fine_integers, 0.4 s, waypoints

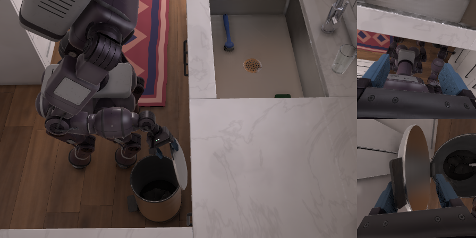R 415 -384 578, 47 -37 -80, -88 -23 -41, 69. L 553 -41 1189, 0 0 -100, 0 -100 0, 94. Camera 473 -1083 1971, -1 52 -85, 100 -1 -1
41460,-38416,57835,-22382,19242,-9813,6892,55262,-4056,118915,31409,-1,-6,9400

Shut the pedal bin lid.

33060,-40787,53491,-19980,19316,-8346,6857,55296,-4102,118888,31413,-3,-7,9400
